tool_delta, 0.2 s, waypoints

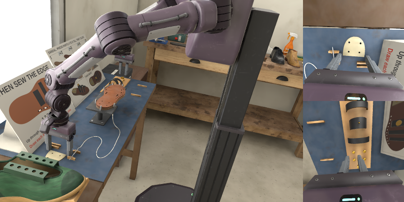R -95 567 1489, 0 100 0, -98 0 20, 24. L -258 632 777, 0 100 0, -96 0 27, 74. Base. Camera 646, 6 44 89, 99 -14 0

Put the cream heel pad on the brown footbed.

R500500500 L500500500500500500482 B500500500
